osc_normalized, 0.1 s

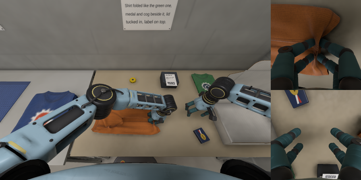R 365 -330 126, 0 0 -100, 0 100 0, 58, tips 19 -37 131, 19 37 131, -19 37 131, -19 -37 131. L 358 -117 16, 0 17 -99, 0 -99 -17, 2, tips 18 11 129, 19 -8 128, -19 -10 129, -19 8 128. Base. Head 0 54. Camera 125 -3 670, 58 0 -81, 0 -100 0

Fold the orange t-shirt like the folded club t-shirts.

[0.000, 0.000, 0.000, 0.000, 0.000, 0.000, -0.05, 0.000, 0.000, 0.000, 0.000, 0.000, 0.000, 0.000, 0.000, 0.000, 0.000, 0.000, 0.000, -0.001, 0.005, 0.030, 0.000, 0.000, 0.000, 1.00, 0.000, 0.000, 0.000, 0.000, 0.000, 0.000, 0.000, 0.000, 0.000, 0.000, 0.000, 0.000, 0.000, 0.000, 0.000, 0.000, 0.000]
